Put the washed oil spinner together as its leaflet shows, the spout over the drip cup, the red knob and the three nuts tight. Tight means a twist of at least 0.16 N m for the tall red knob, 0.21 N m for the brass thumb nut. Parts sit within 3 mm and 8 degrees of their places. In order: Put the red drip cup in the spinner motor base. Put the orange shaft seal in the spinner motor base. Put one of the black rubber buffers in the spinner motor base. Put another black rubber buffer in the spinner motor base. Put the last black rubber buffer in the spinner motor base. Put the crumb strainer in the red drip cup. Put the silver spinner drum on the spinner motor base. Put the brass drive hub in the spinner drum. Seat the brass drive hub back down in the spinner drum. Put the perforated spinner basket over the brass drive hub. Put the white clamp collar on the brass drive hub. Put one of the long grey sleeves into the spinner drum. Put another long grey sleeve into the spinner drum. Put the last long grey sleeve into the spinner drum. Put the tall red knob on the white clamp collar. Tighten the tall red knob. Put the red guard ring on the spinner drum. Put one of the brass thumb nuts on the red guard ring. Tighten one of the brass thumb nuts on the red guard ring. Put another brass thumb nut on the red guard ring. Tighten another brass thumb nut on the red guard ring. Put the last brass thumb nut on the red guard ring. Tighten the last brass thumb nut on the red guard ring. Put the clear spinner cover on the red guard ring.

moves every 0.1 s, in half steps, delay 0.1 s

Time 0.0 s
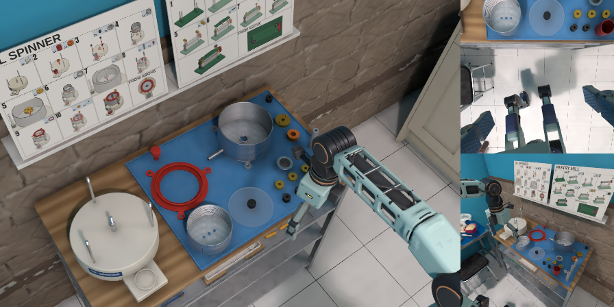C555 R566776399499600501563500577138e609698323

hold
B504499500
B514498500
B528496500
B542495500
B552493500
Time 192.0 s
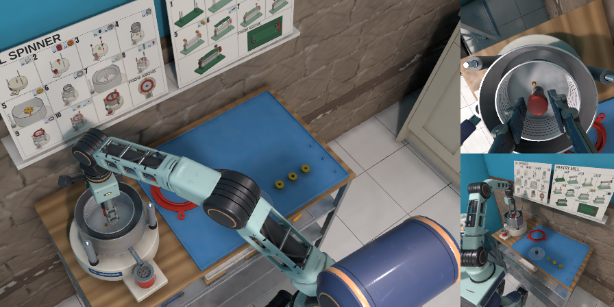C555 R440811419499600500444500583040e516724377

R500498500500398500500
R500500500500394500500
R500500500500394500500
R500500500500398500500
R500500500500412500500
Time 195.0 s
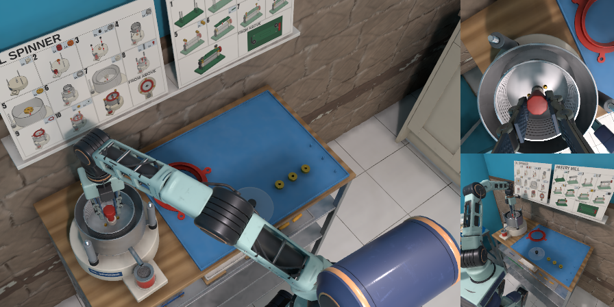C555 R440811419498600500596502528030e512726369

R500500500500608500500
R500500500500606500500
R500500500500608498500
R500500500500608498500
R500500500500606500500
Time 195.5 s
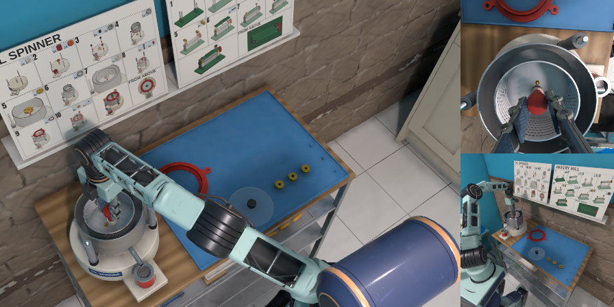C555 R440811419498600500575501434030e509729363

R500500502500606498500
R500500502500606498500
R500500502500588500500e486516482
R500500502500570500500
R500500500500538500500
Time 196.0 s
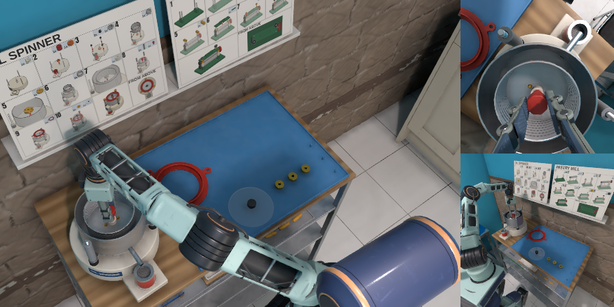C555 R440811419499600500494500400030e505733359

R500498502500514500500
hold
hold
R500498502500514500500
R500498502500526500500
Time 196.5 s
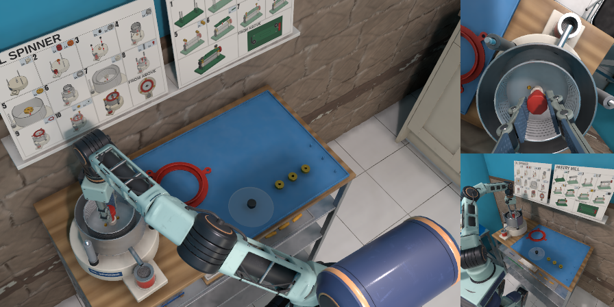C555 R440811419499600500481500402030e504734358

R500498502500532500500
R500498500500532500500
R500498500500520500500
hold
hold
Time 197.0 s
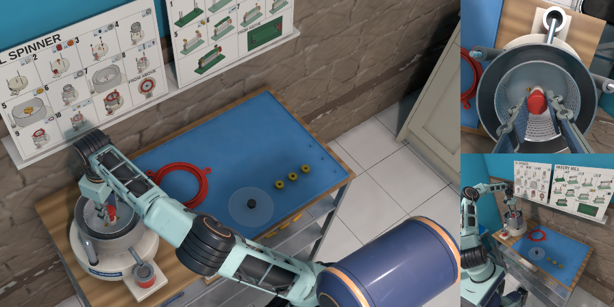C555 R440811419499600500460500408030e504734357

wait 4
R502496502
hold
hold
R500496502500512500500
R500496502500522500500
R502496502500524500500
R502496502500524500500
R502496502500516500500
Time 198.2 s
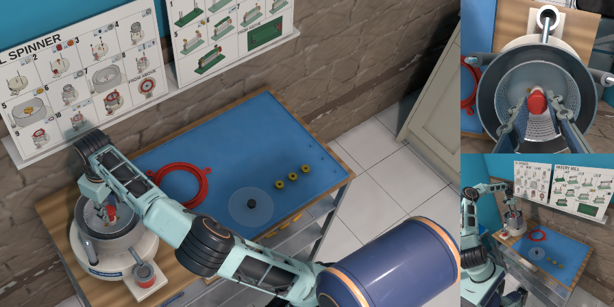C555 R440811419499600500450500413030e503735357

hold
hold
R502496502500504500510
hold
hold
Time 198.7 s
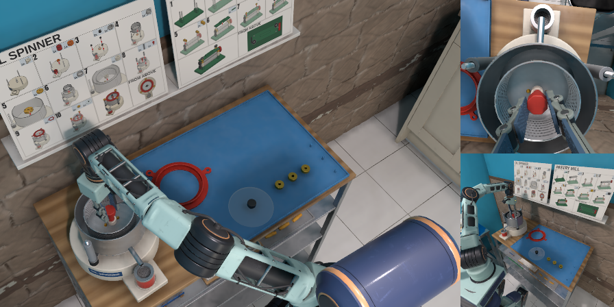C555 R441811419499600500444500417035e503735357

R498498498500500500500
R498490498
R500470498500498500500
R502456500500496500500
R500456500500494500500
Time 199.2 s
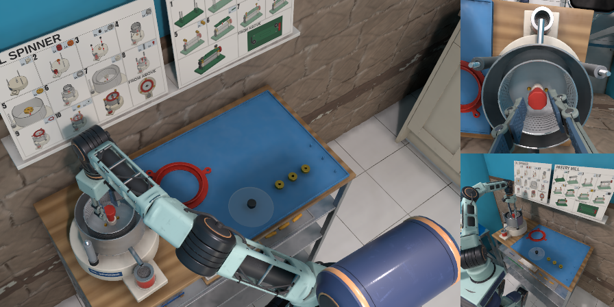C555 R441806419499600500445500417040e504734357

R504456504500486500500
R516456508500476500500
R539462523500464500500
R567476542500452500500
R585492556498448500500e538460513
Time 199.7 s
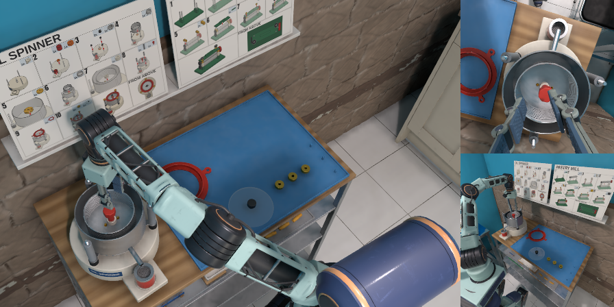C555 R447795423499600501465500406040e508729359

R593506558498450500500
R595516558500450498500
R597518560502450498500
R595518560500450498480
R593518558500452500500
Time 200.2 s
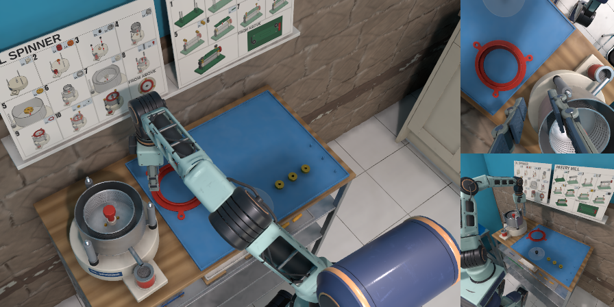C555 R472798438499600500512501401040e519718364

R589528556500454500500
R585544554500454498500
R565566542500458498500
R547590529502466500500
R526604515502476500500e477524523
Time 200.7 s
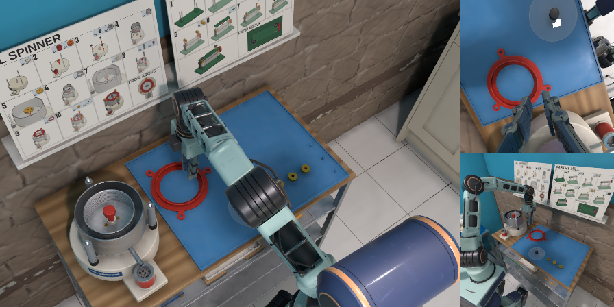C555 R494811452499600500551501414020e527715373

R510610506500482500500e465534521
R502608502500486500500e465536523
R500594500502490500500e471530523
R500570500502494500500
R500544498502496500500
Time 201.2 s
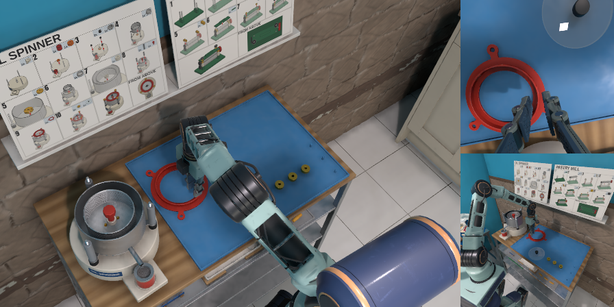C555 R496838453499600500563501422020e519723380

R502520500
R500506500
hold
hold
hold
R498514500
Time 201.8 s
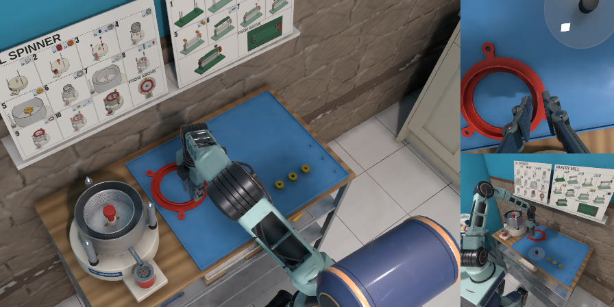C555 R496843453499600501564501423020e518725382

R498530500
R500538500
R500536500
R500530500
R500520500500498500480
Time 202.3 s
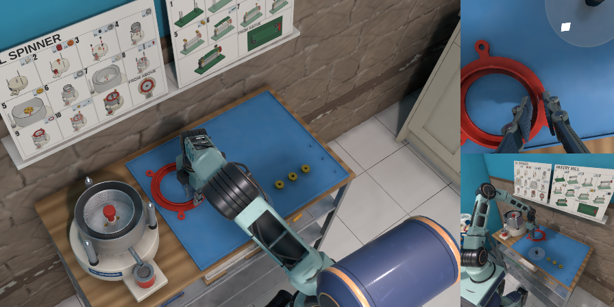C555 R496850453499600501564501423020e515728384

R500510500
hold
hold
hold
hold
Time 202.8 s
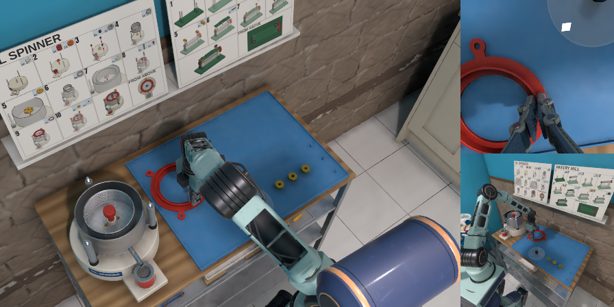C555 R496853453499600501564501424004e515729385

R500496500
R500480500
R500460500
R500432500500496502500
R500410500500492502500
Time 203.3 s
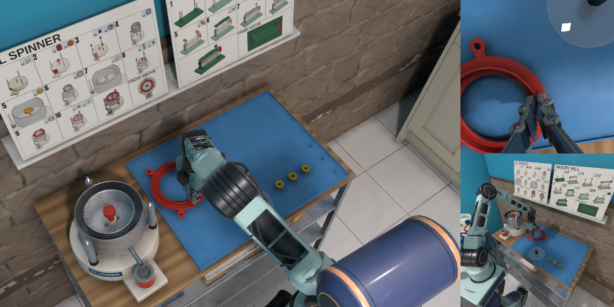C555 R496848453499600501565501424003e516727384

R500396500500490500500
R500396500500488498500
R498396500500488498500
R498394500500486500500
R488396494498480500500
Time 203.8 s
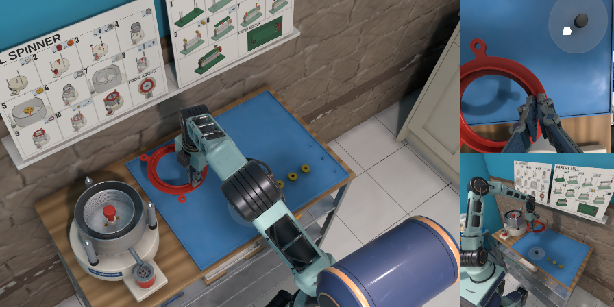C555 R496822453499600501572501430003e526716377

R476404487498470500500
R453416477500454500500e512490484
R435434464500438500500
R419456456500428500500
R411470454500424500500
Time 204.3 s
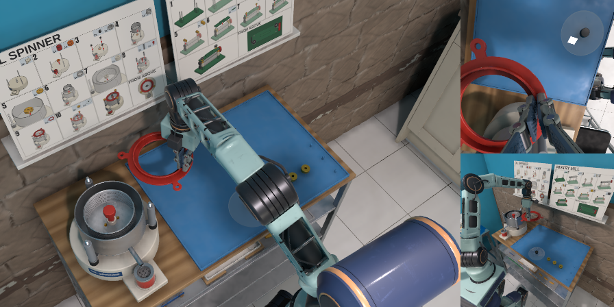C555 R487798448499600500592501460003e531712373

R409482452500424502500
R409486452498422502500
R413492454498420502500
R427502460500422502500
R447512471500432502500
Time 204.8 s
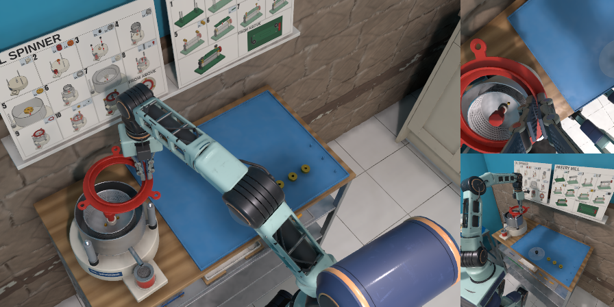C555 R462792436500600500595500532003e525716374

R468518481500446502500
R486514494498470502500
R496504498498490502500
hold
hold
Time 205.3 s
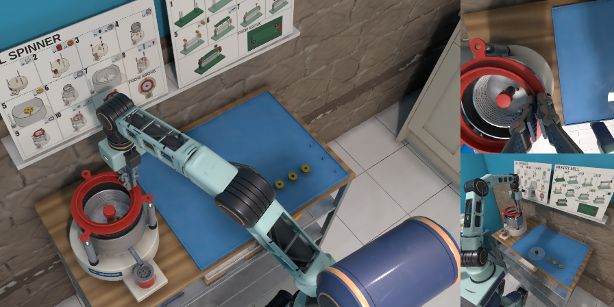C555 R454795431499600500574501567003e522719375

R502512500500502502500
R502524500500502504500
R502524498
R502514498
R500510500
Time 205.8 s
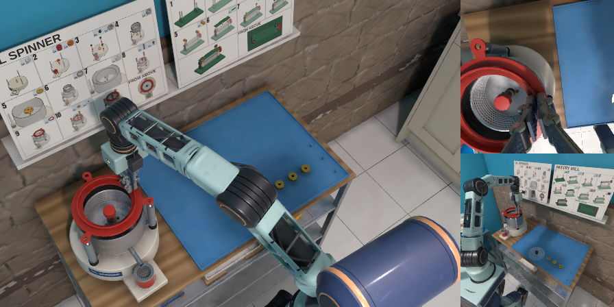C555 R454799431497600500575502566003e523718375

R500512500
R500516500
R500516500
R500514500e492504494
R500514500e494502494
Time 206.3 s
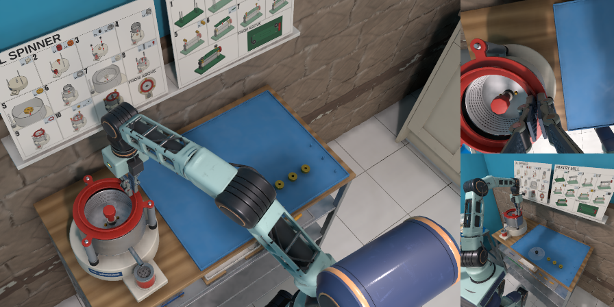C555 R454803431497600500575502567003e522719375

hold
hold
hold
R502502500500500500510
R502502500500500500507
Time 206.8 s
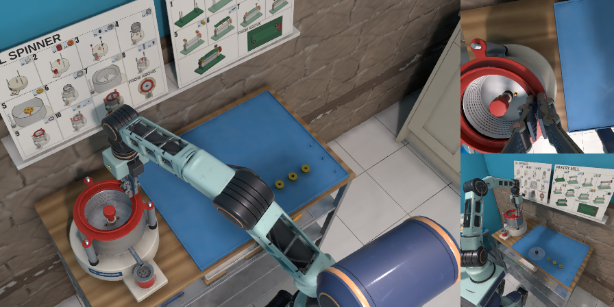C555 R454804431497600500575502566003e521719374

R500502500
hold
R500492500
R500474500500496500500
R500464500500492500500
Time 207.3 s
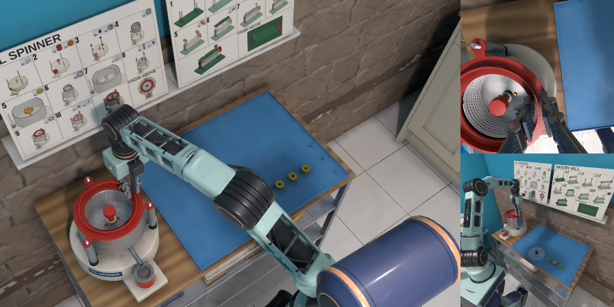C555 R455803431497600500574502567013e521719374

R502466502500486500500
R516480506500478500500
R540490515500468500500
R567504524500464500500
R585520532500464500500
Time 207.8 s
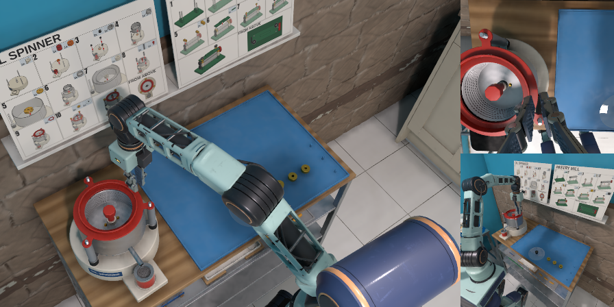C555 R460797433497600500559502580013e525716375

R591530534500468500500
R595536534500470498500
R593536534500472498500
R595536534500472498500
R595536534500472500500
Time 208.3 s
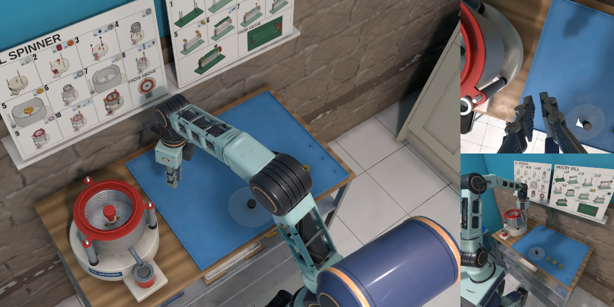C555 R485806442498600499534501594013e538709377

R593536532502472500500
R591534534502474498532
R591534534500474498500
R591536534500472498500
R593536534500472500500
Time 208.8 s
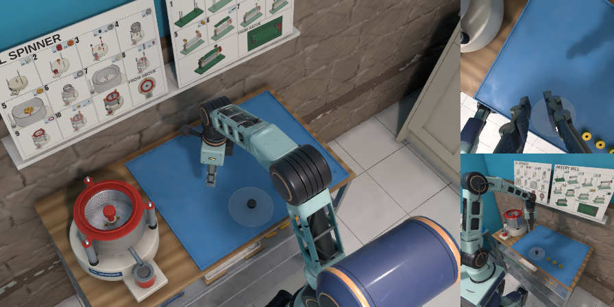C555 R511816451498600499509501600032e547706381

R591536532502472500500e516502520
R595538534502472498500
R591536532500472498500
R595536534500472498500
R593536534502472500500
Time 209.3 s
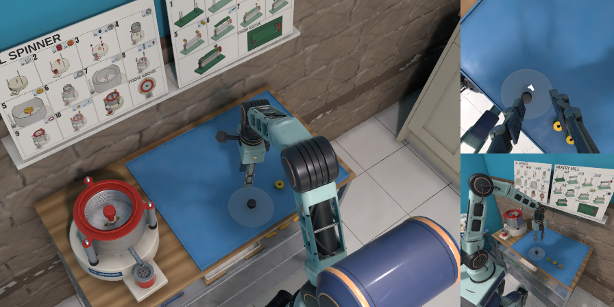C555 R536826460499600499482500598045e552707388

R593538534502472500500
R589540534502468500500
R581542530500464500500
R565542524500462498500
R542538515502464498500
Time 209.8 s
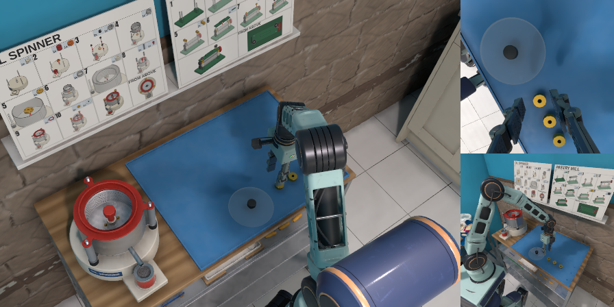C555 R560837468499600499454500589045e559711399

R518528506502474500500
R506512502502488500500
hold
hold
hold
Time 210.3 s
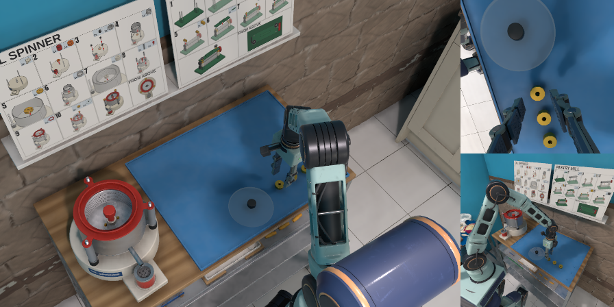C555 R564841469499600500441499580045e562713404

R500516500
R500530500
R500538500
R500538500
R500530500
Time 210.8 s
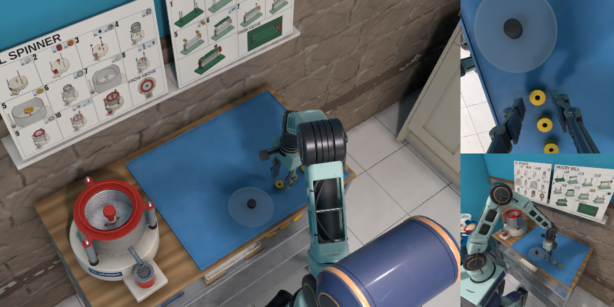C555 R564848469499600500441499581045e561715407

R500520502500500500460e492510510
R500508500500498500460
R498502500500500500460
R500500500502500500467
R500500500
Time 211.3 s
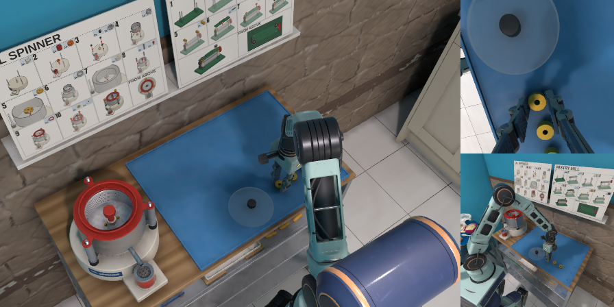C555 R564852469499600500441499581029e560718409

hold
R498496500
R494482496500496500500
R484464492500492500500
R456454479500480500500
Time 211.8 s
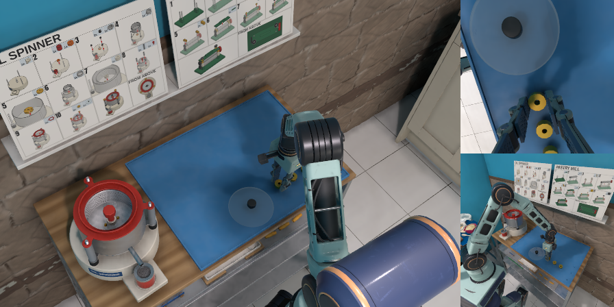C555 R563849469499600501439499579029e560717408

R431448466498466500500
R419448458498458500500
R413448456500456500500
R413452456500456500500
R411450456498454500500
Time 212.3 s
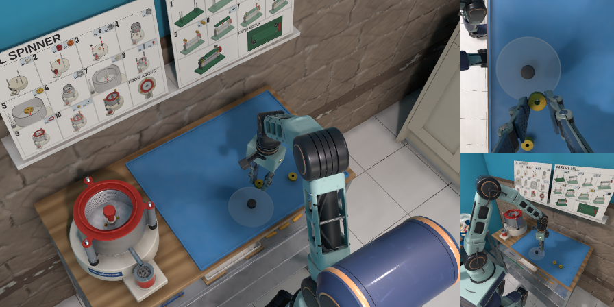C555 R543835459499600501416499554029e558709395

R413450456498454500500
R411448456498454502500
R413450456498456502500
R411450456500456500500
R411450454500456500500
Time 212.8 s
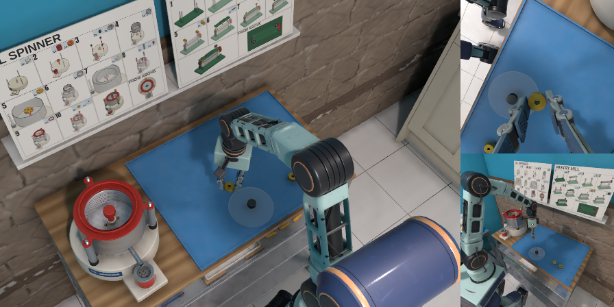C555 R519822448499600500401499514029e557705385

R413450454498456500500
R413450456498456502500
R413450458500456502500
R413450458500456500500
R411450456498454500500
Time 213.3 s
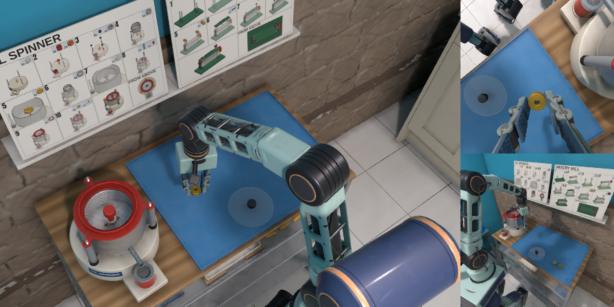C555 R495808436499600501404499473029e554704380

R411452456498456502500e468508495
R415452456500458502500
R421454458500460502500
R433464466500466500500
R456476481500478500500
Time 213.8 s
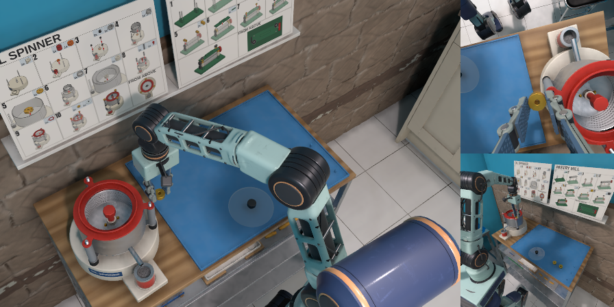C555 R472795424499600500422499438029e546706379

R476486487500488502500
R490494496500494502500
hold
R500500500
hold
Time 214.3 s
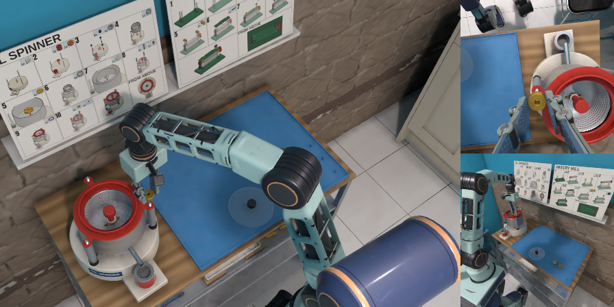C555 R467792422499600500428499431029e543708380

hold
hold
R500502500
hold
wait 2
R500518502
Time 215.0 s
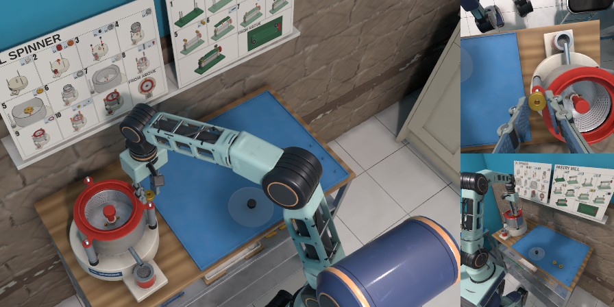C555 R467792422499600500428499431029e543707380

R498532502
R498532502
R500520500
R500514500500500500500
R500514500
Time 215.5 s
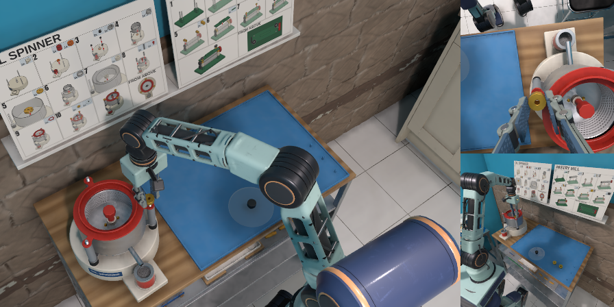C555 R467799423499600500428499431029e542708381

R500516500
R500514500
R498508500
R498506502500504500500
R498506502500528500500
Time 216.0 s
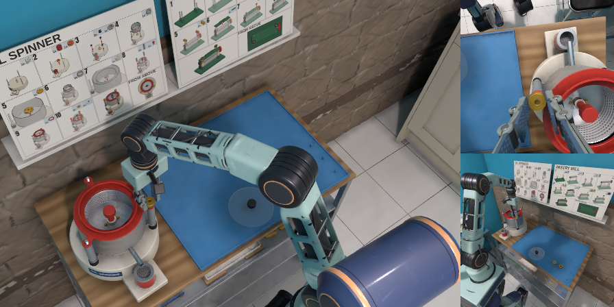C555 R467801422499600500428500431029e541709381

R500506502500554500500
R500506502500582500500
R500506502500600500500
R500506502500608500500
R500506502500608500500
